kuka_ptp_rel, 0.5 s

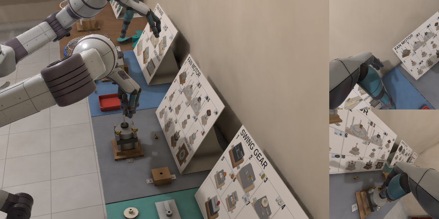R joints 152 12 -105 108 87 -108 124, 652 48 155, -9 -19 -98, 77 -64 5, 0, tips 21 50 153, 24 69 155, 9 56 79. L joints 119 66 -47 108 75 -97 34, 709 397 321, 0 0 -100, -100 0 0, 119, tips 22 14 152, 30 -130 154, 6 -130 154. Torso joints 290. Camera 737 -1276 1004, 3 84 -54, 100 -5 -2

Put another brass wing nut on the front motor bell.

R: PTP_REL {A1 -0.42, A2 -1.29, A3 -1.12, A4 0.43, A5 -2.30, A6 0.07, A7 2.36}
R: SET_thumb({thumb_x 0.9, thumb_y 1.1, thumb_z -0.7})
R: SET_index({index_x 0.5, index_y -1.5, index_z -0.7})
L: PTP_REL {A1 -0.07, A2 0.09, A3 0.03, A4 -0.04, A5 0.05, A6 0.10, A7 -0.08}
